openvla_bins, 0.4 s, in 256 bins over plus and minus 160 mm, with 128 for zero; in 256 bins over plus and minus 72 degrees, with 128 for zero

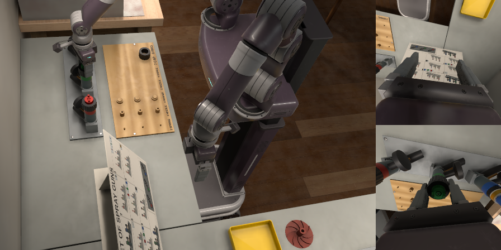R -386 -213 1482, -15 55 82, -54 -74 40, 50. L 21 101 1100, -15 55 82, 22 83 -52, 94. Base. Camera 1315, 15 -55 -82

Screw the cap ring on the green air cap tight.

128 128 128 129 124 122 121 128 128 128 128 128 128 255 128 128 128
